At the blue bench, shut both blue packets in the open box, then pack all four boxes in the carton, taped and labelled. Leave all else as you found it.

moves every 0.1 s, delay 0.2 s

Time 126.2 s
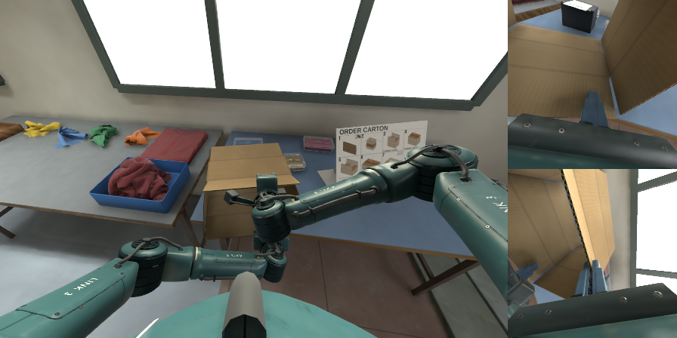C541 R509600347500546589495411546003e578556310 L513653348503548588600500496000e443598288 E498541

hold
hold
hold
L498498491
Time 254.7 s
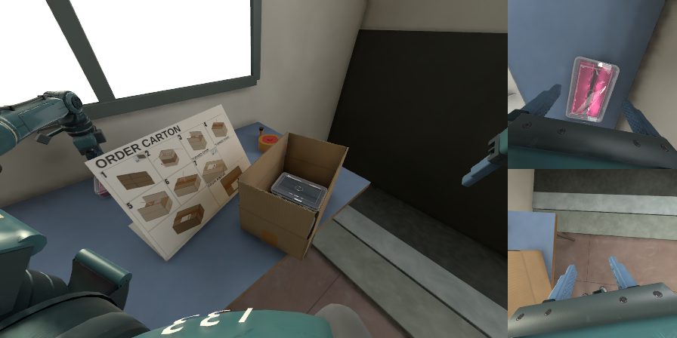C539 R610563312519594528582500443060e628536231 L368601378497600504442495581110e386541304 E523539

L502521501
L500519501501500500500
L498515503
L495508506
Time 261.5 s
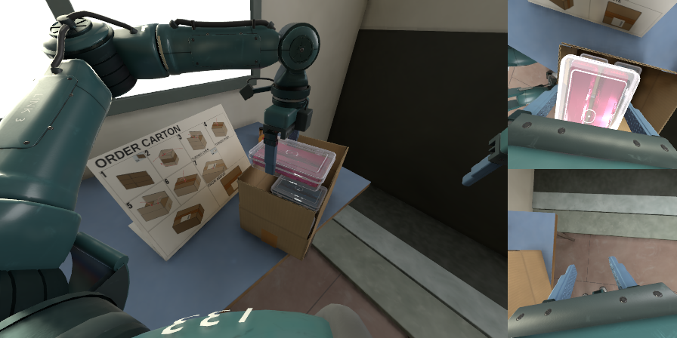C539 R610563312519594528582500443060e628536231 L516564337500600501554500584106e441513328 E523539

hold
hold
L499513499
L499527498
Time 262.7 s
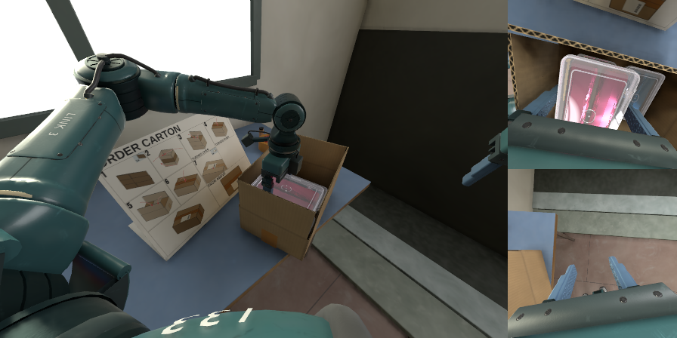C539 R610563312519594528582500443060e628536231 L515593337500600500554500584106e442525331 E523539

L500521500e504509502
L500515500e503505501
L500508500e501501500
Le500501500
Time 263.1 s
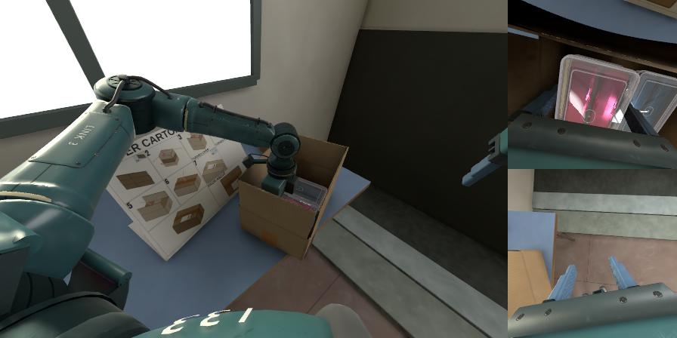C539 R610563312519594528582500443060e628536231 L515607337500600500554500584106e443532333 E523539

hold
hold
L500501500500501500510
hold
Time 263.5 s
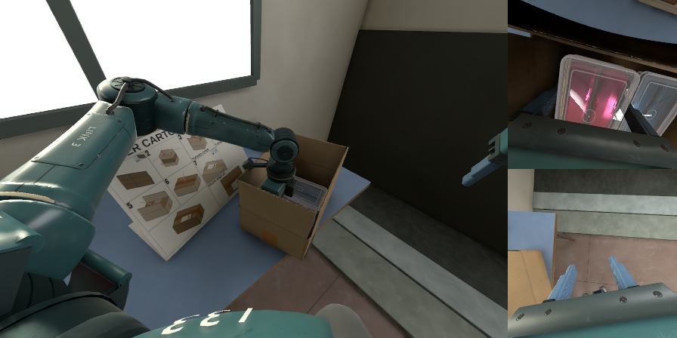C539 R610563312519594528582500443060e628536231 L515609337500600500554500584106e443533333 E523539

hold
hold
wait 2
L500489500
L500477500
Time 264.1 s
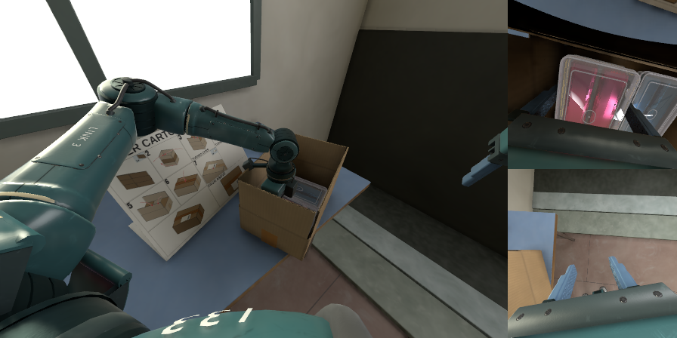C539 R610563312519594528582500443060e628536231 L515609337500600500555500584110e443533333 E523539

L500470500
L500468500
L500463500e497480495
L501457501
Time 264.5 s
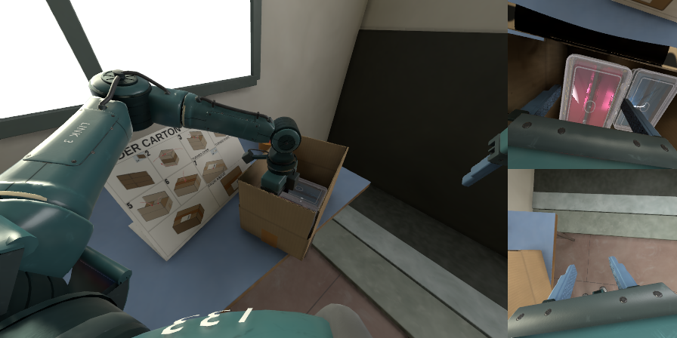C539 R610563312519594528582500443060e628536231 L515601337500600500555500584110e442529332 E523539

L501454500
L500455500
L500455501
L497456503499499499500
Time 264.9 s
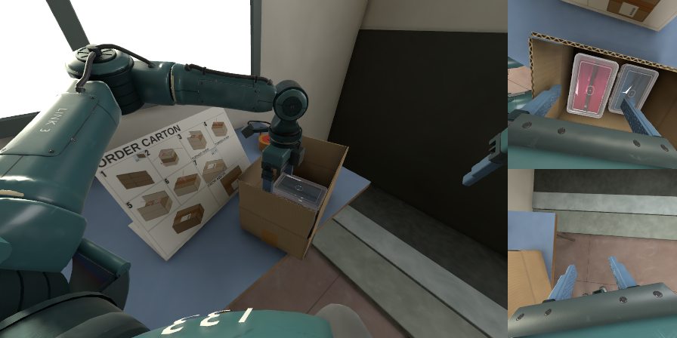C539 R610563312519594528582500443060e628536231 L516582337500600500555500584110e441520330 E523539

L481462512495495492500e472493493
L463469523490491485500e447505491
L452477529490490481500
L450481531492490481500
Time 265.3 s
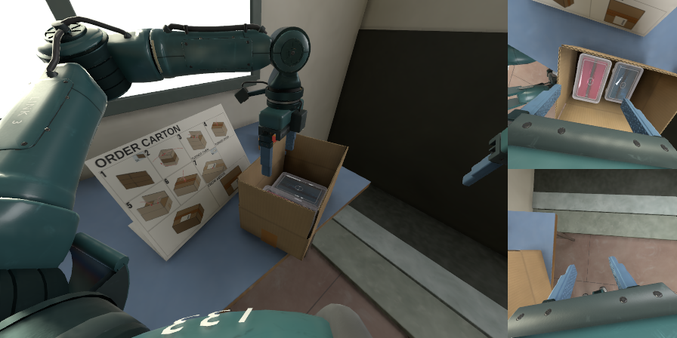C538 R610563312519594528582500443060e628536231 L512563339505600497552500585110e435515327 E523539

L450485531494489481500
L450487532495489482500
L449487534497488482500
L449488535498488482500e469514479
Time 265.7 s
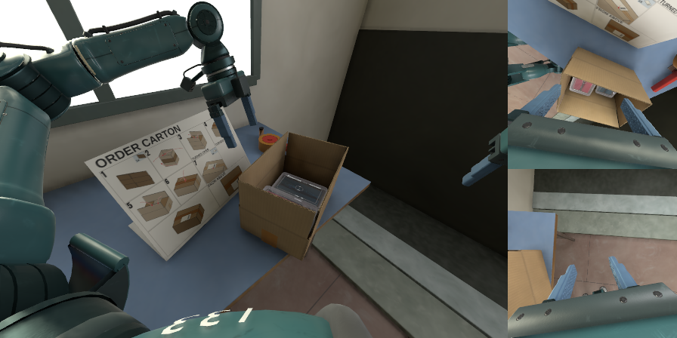C539 R610563312519594528582500443060e628536231 L491555352535593488538498592110e410523321 E523539

L449488536498487483500
L449488537498486483500
L450490538499485484500
L449492540499484486500
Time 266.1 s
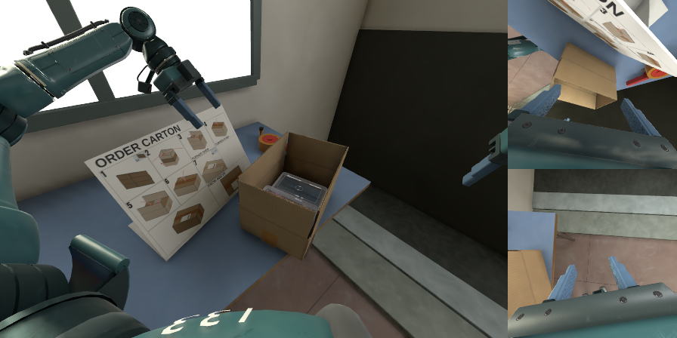C539 R610563312519594528582500443060e628536231 L468548368561579493519494598110e396530312 E523539

L449496541498482488500
L449502542498480489500
L450515539497478493500e501503502
L452527535496477496500e499504498
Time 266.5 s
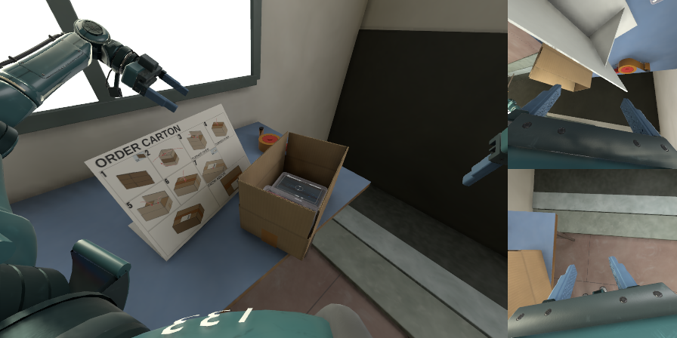C539 R610563312519594528582500443060e628536231 L445545385577563508493495600110e393534310 E523539

L457540528497477500500
L462552521496478504500
L467559513496481505500
L471562508496483506500
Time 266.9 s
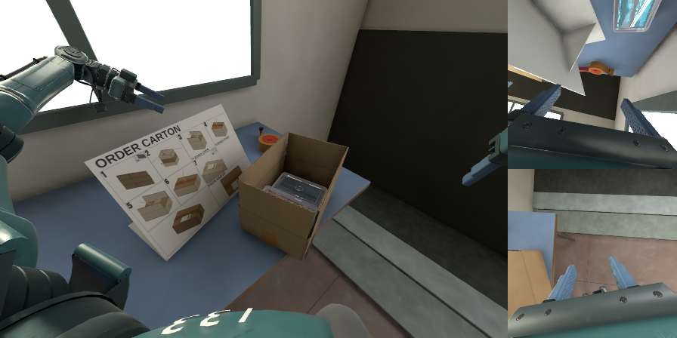C539 R610563312519594528582500443060e628536231 L424556400576558531461502592110e392537310 E523539

L474562504497484507500
L476561502497485507500
L481551499497489506500
L487536499498493504500
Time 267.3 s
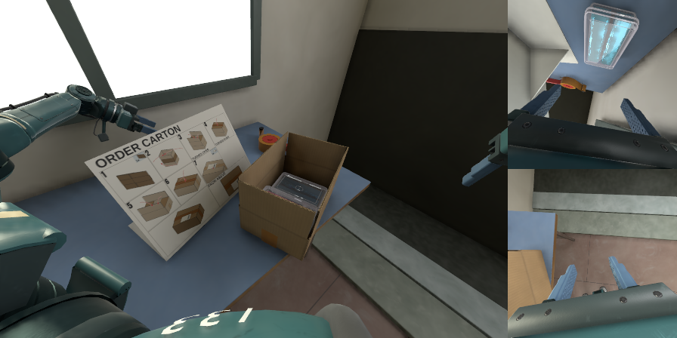C539 R610563312519594528582500443060e628536231 L411583405560566546437502578110e387543305 E523539

L494519499499496503500
hold
L500500500
hold
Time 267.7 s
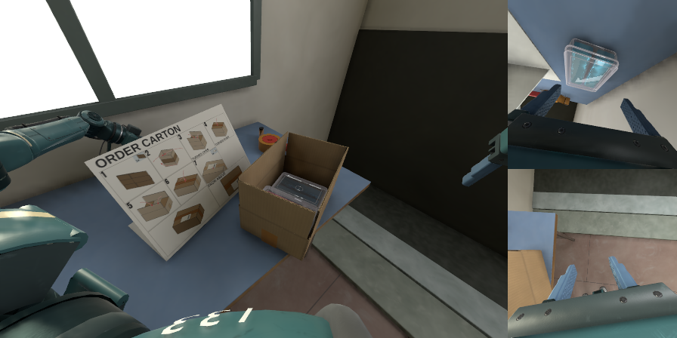C539 R610563312519594528582500443060e628536231 L405599405549571551428500570110e386546304 E523539

L502501500501501500500
L509508498505504504500
L515515496508508508500
L514519496508507507500
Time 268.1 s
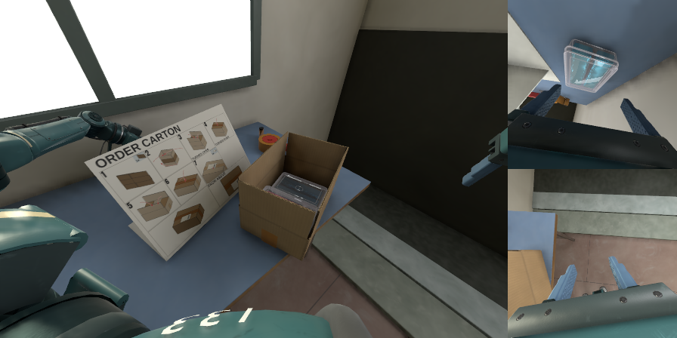C539 R610563312519594528582500443060e628536231 L405599405549571551428500570110e386546303 E523539

L508521498505504505500
L503520500502502502500
L500518501e505501508
L496512504e507501509
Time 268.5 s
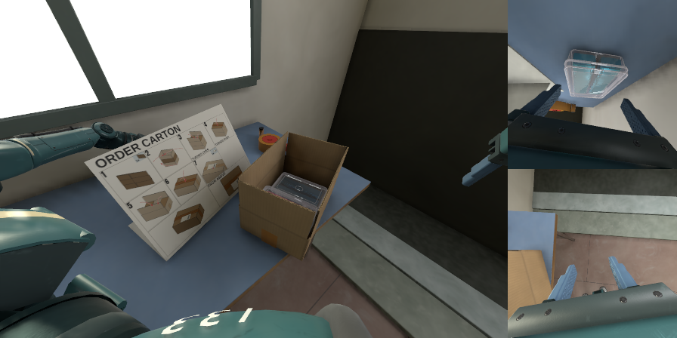C539 R610563312519594528582500443060e628536231 L410607404547570554435485575110e385548302 E523539

L495504507e506504507
L496505504498500498500
L499506502495500496500
L500506501494500496500
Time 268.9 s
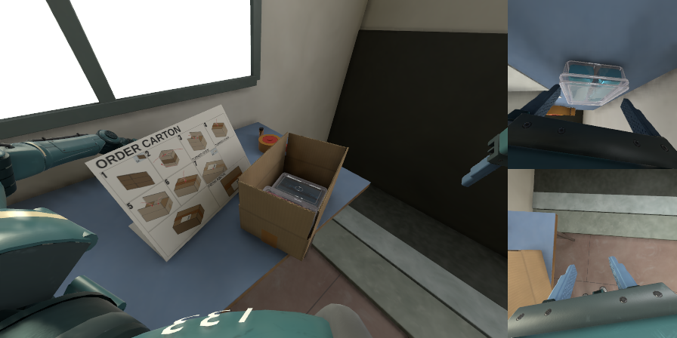C539 R610563312519594528582500443060e628536231 L409613405547570554436485575110e388549305 E523539

L500506500494500496500
L500507499495500496500
L500508499497500496500
L501509499498500498500e505510503
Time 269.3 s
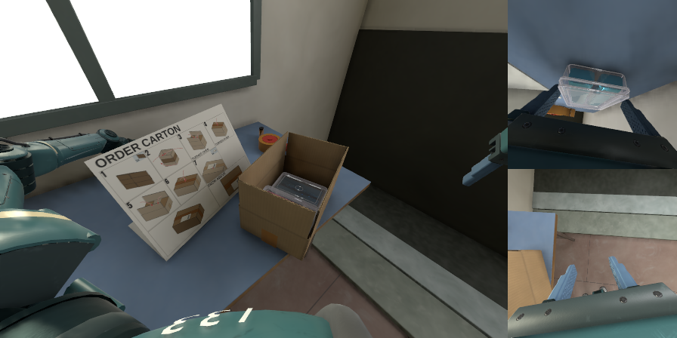C539 R610563312519594528582500443060e628536231 L409615406552571548436495576110e392551309 E523539

L501509499e502510501
L500507499
L500503500
hold
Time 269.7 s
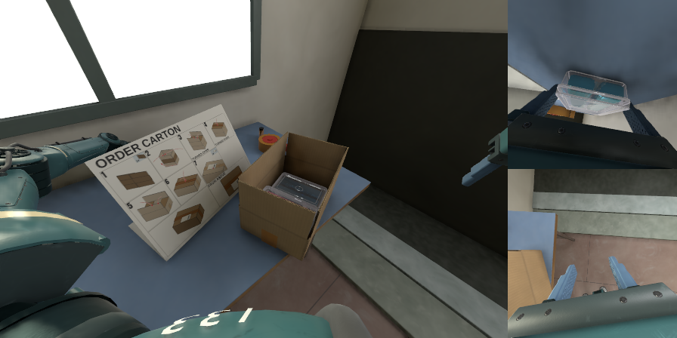C539 R610563312519594528582500443060e628536231 L409619405554571546436500577110e394555311 E523539

hold
L500500500500500500494
hold
hold
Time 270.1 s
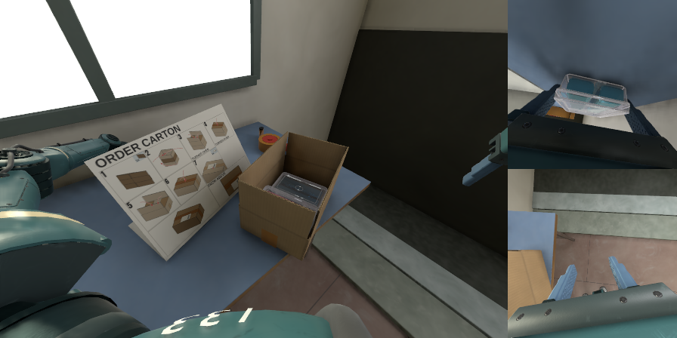C539 R610563312519594528582500443060e628536231 L409620405554571546436500577110e394556311 E523539

hold
L500500500500500500494
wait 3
L497492495
L493486489
L485486478500499500500
L479492467
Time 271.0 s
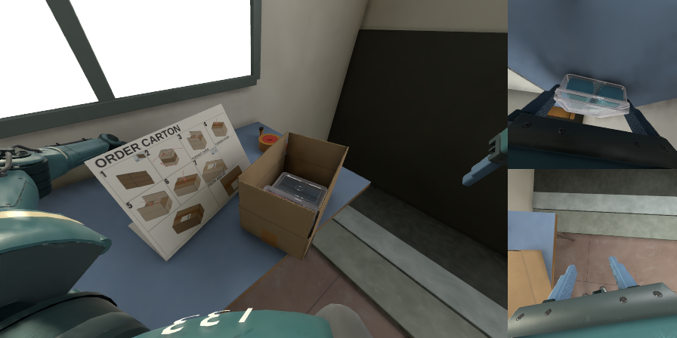C539 R610563312519594528582500443060e628536231 L409619404554571545436500577108e393555309 E523539

L475496461500499499500
L475498460501499499500
L475499460501499499500
L474499460500499500500
